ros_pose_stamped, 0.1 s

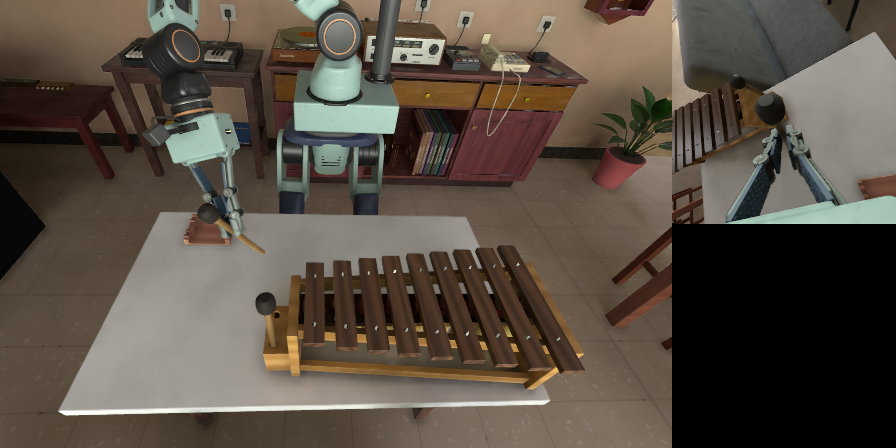R 477 -193 964, 47 25 -84, -5 -95 -31, 10. Base. Camera 882 -42 1376, -71 6 -71, 3 100 5
pose: {position: {x: 0.4766, y: -0.1930, z: 0.9639}, orientation: {x: -0.958, y: 0.063, z: -0.237, w: 0.148}}
gripper: {position: 0.0099}
base: {forward: 0.0000, left: 0.0000, turn_left: 0.000}

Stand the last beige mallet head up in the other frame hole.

pose: {position: {x: 0.4946, y: -0.1781, z: 0.9719}, orientation: {x: -0.950, y: -0.003, z: -0.282, w: 0.132}}
gripper: {position: 0.0001}
base: {forward: -0.0001, left: 0.0000, turn_left: 0.000}
